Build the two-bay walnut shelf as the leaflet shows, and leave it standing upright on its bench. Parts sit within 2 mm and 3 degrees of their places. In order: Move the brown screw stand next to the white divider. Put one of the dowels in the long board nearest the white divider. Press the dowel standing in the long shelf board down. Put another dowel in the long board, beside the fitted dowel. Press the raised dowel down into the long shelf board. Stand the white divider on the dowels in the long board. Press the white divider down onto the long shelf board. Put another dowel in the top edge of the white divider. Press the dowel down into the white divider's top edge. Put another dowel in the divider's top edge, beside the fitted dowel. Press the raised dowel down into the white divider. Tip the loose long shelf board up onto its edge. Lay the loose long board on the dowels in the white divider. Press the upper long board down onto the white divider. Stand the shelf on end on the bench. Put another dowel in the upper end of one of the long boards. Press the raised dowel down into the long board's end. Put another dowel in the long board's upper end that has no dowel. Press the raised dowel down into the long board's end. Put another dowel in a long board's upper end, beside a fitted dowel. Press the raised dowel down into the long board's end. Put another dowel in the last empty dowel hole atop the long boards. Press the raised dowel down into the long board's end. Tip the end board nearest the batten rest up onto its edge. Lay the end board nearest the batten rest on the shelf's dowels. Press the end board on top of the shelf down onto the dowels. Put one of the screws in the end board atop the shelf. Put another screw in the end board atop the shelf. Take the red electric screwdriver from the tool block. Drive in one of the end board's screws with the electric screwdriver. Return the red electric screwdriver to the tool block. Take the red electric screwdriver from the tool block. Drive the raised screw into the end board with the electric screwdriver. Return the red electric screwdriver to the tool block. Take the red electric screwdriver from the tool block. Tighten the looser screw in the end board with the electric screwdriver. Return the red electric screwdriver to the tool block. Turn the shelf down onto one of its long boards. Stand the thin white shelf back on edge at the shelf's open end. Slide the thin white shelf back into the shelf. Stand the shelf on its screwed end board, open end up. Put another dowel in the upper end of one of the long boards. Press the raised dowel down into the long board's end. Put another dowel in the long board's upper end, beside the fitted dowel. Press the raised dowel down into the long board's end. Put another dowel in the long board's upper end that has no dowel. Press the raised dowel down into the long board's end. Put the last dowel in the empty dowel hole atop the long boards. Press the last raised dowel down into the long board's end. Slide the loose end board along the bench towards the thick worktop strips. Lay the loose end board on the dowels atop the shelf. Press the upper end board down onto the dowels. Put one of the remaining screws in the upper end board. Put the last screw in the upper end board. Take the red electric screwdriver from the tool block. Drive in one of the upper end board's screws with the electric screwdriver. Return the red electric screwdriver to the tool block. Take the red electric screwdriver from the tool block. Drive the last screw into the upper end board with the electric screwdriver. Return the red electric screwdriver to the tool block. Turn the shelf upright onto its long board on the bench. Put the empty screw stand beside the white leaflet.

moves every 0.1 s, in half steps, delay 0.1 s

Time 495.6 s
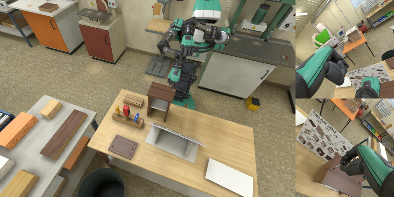C552 R557702430500600500467500406001t515539625i524554625m506555625r490542560l478540555e542686529 L558639431491590457514543589000t521456580i517453624m506456575r490460566l478461560e626647519

hold
hold
hold
R500500500
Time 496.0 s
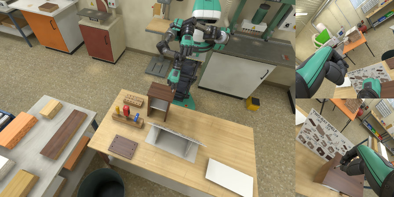C552 R557702431500600500467500406001t515539625i524554625m506555625r490542560l478540555e541687529 L558639431491590457514543589000t521456580i517453624m506456575r490460566l478461560e626647519

hold
hold
R500500500
hold
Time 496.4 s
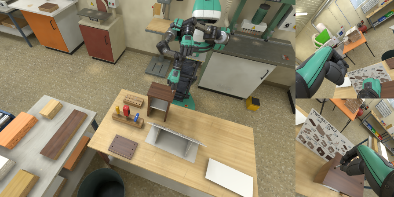C552 R556703431500600500467500406001t515539625i524554625m506555625r490542560l478540555e541687529 L558639431491590457514543589000t521456580i517453624m506456575r490460566l478461560e626647519

hold
hold
R500504502503500494500
R498506502507500491500
R498508502508500489500
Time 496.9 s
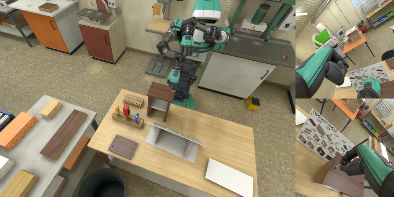C552 R556703431503600501467502406001t515539625i524554625m506555625r490542560l478540555e542687529 L558639431491590457514543589000t521456580i517453624m506456575r490460566l478461560e626647519

R500506500508500489500
hold
R500500500
hold
